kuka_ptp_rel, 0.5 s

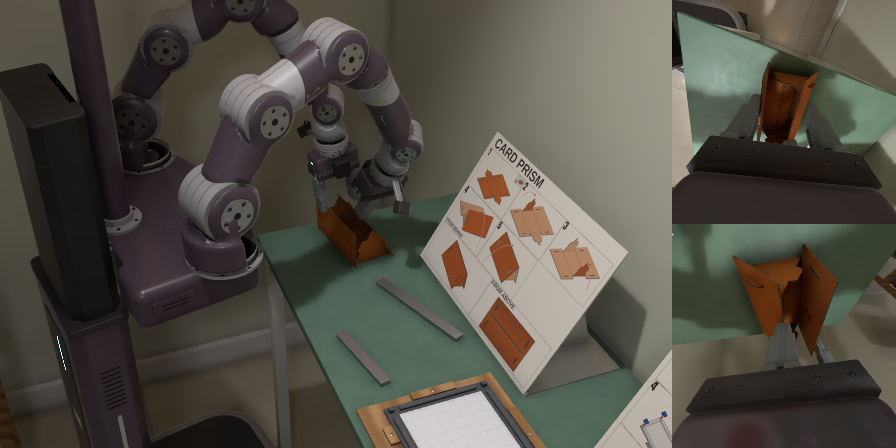R joints -6 31 25 95 41 42 -119, 425 -53 93, -13 43 -89, -99 -4 12, 0. L joints -28 30 16 108 -5 22 -60, 406 15 90, 9 -1 -100, 99 -4 9, 63. Torso joints 692. Base. Camera -374 -1266 1058, 43 70 -57, 85 -52 -1

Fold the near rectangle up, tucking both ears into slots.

R: PTP_REL {A1 -0.01, A2 -1.57, A3 -0.66, A4 0.92, A5 -1.05, A6 0.55, A7 1.87}
L: PTP_REL {A1 1.63, A2 5.96, A3 -1.58, A4 -6.25, A5 4.99, A6 6.22, A7 -6.25}
L: GRIP(38.0)
